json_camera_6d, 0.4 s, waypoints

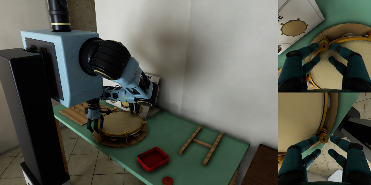R -232 199 1011, 0 92 39, -19 38 -90, 23, tips 18 -20 131, 19 20 131, -19 17 130, -19 -16 130. L -33 116 1208, 0 92 38, 22 37 -90, 25, tips 19 21 131, 19 -21 131, -19 -18 130, -19 18 130. Base. Camera 651, 0 -92 -38
{"right": {"position": [-0.232, 0.199, 1.011], "rotation": [0.982, 0.070, -0.176, -0.190, 0.383, -0.904], "gripper": 0.023, "thumb": [0.018, -0.020, 0.131], "index": [0.019, 0.020, 0.131], "middle": [-0.019, 0.017, 0.130], "ring": [-0.019, -0.016, 0.130]}, "left": {"position": [-0.033, 0.116, 1.208], "rotation": [0.975, -0.089, 0.204, 0.223, 0.371, -0.901], "gripper": 0.025, "thumb": [0.019, 0.021, 0.131], "index": [0.019, -0.021, 0.131], "middle": [-0.019, -0.018, 0.130], "ring": [-0.019, 0.018, 0.130]}, "base": [0.000, 0.000, 0.000]}

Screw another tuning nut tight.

{"right": {"position": [-0.225, 0.206, 0.994], "rotation": [0.615, -0.302, 0.729, 0.789, 0.234, -0.569], "gripper": 0.024, "thumb": [0.018, -0.020, 0.131], "index": [0.019, 0.021, 0.131], "middle": [-0.019, 0.021, 0.131], "ring": [-0.019, -0.019, 0.130]}, "left": {"position": [-0.018, 0.122, 1.195], "rotation": [0.188, -0.377, 0.907, 0.982, 0.069, -0.175], "gripper": 0.026, "thumb": [0.019, 0.020, 0.131], "index": [0.019, -0.021, 0.131], "middle": [-0.019, -0.021, 0.131], "ring": [-0.019, 0.020, 0.131]}, "base": [0.000, 0.001, 0.000]}
